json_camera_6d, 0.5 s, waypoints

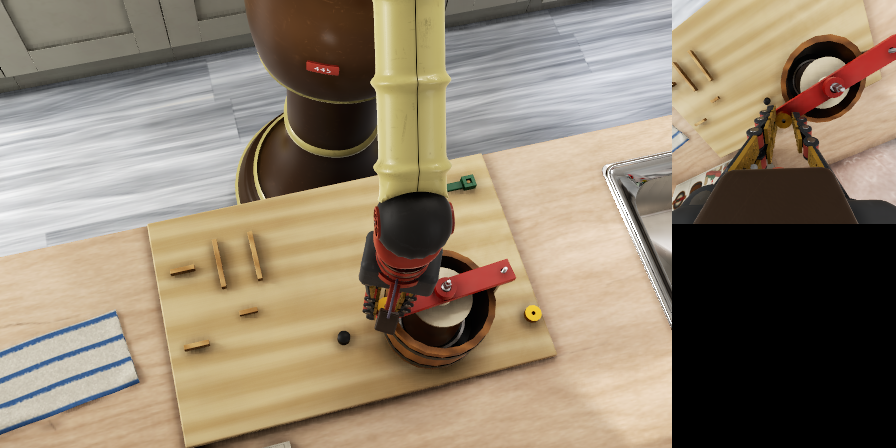R 72 110 1071, -4 41 91, 98 20 -5, 25. Base. Camera 2141, 4 -41 -91
{"arm": {"position": [0.072, 0.110, 1.071], "rotation": [0.204, -0.890, 0.407, 0.978, 0.201, -0.051], "gripper": 0.025}, "base": [0.000, 0.000, 0.000]}

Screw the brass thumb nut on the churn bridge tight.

{"arm": {"position": [0.072, 0.109, 1.070], "rotation": [0.955, -0.255, 0.153, 0.295, 0.877, -0.380], "gripper": 0.021}, "base": [0.000, 0.000, 0.000]}
